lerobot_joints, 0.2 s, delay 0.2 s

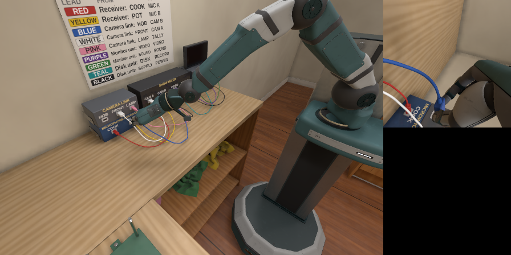R joints 48 41 94 -18 -68, 528 -555 147, 0 -83 -56, 100 0 -1, 6, tips 15 33 125, 16 63 125, 7 44 63. Torso joints 650. Base. Camera 801 -35 540, -58 -53 -62, -67 74 0
{"j1.pos": 47.8, "j2.pos": 41.5, "j3.pos": 93.8, "j4.pos": -18.5, "j5.pos": -68.2, "grip.pos": 6, "thumb_x.pos": 14.9, "thumb_y.pos": 33.0, "thumb_z.pos": 124.7, "index_x.pos": 15.6, "index_y.pos": 62.6, "index_z.pos": 125.4, "middle_x.pos": 6.8, "middle_y.pos": 44.3, "middle_z.pos": 63.2, "t1.pos": 650.0, "forward.pos": 0.0, "left.pos": 0.0, "turn_left.pos": 0.0}

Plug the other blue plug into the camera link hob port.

{"j1.pos": 48.4, "j2.pos": 57.2, "j3.pos": 66.0, "j4.pos": -6.3, "j5.pos": -68.0, "grip.pos": 0, "thumb_x.pos": 16.2, "thumb_y.pos": 46.2, "thumb_z.pos": 121.0, "index_x.pos": 17.4, "index_y.pos": 50.2, "index_z.pos": 121.6, "middle_x.pos": 6.7, "middle_y.pos": 44.3, "middle_z.pos": 63.1, "t1.pos": 650.0, "forward.pos": -0.1, "left.pos": 0.0, "turn_left.pos": 0.0}
